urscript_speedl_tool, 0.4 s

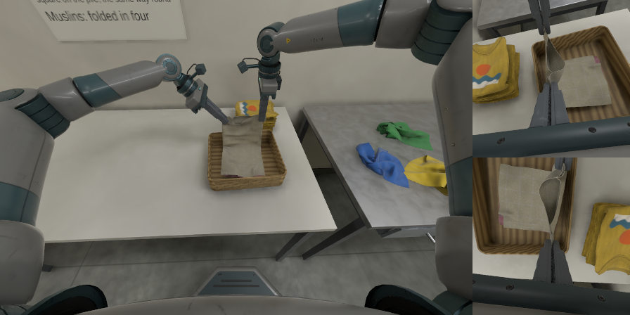R 101 382 546, 0 100 4, 1 -4 100, 2. L -46 395 546, 64 76 4, 1 5 -100, 2. Base. Head 0 49. Camera 575, 0 75 66, 100 0 0

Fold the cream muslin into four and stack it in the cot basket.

speedl(in_tool([0.015, -0.093, 0.074, -0.27, -0.01, 0.00]), a=5) # right
rq_move(246) # right
speedl(in_tool([-0.045, 0.087, 0.043, 0.21, 0.00, 0.09]), a=5) # left
rq_move(255) # left
set_base([0.000, 0.000, 0.000])
set_head([0.00, 0.00])
